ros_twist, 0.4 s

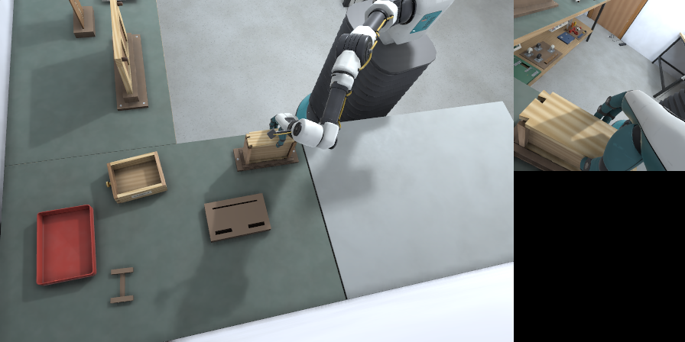R 297 -718 968, -2 -13 -99, -98 18 0, 54, tips 15 9 125, 24 78 125, 6 78 125, -10 42 57, -22 41 52. Base. Camera 797 -1139 2078, -32 25 -91, 38 92 11

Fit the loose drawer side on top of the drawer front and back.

twist: {linear: {x: -0.002, y: 0.002, z: -0.005}, angular: {x: 0.00, y: 0.00, z: 0.00}}
gripper: {position: 0.040}
thumb: {thumb_x: 0.000, thumb_y: 0.000, thumb_z: 0.000}
index: {index_x: 0.000, index_y: 0.000, index_z: 0.000}
middle: {middle_x: 0.000, middle_y: 0.000, middle_z: 0.000}
ring: {ring_x: 0.000, ring_y: 0.000, ring_z: 0.000}
little: {little_x: 0.000, little_y: 0.000, little_z: 0.000}
cmd_vel: {linear: {x: 0.000, y: 0.000}, angular: {z: 0.000}}
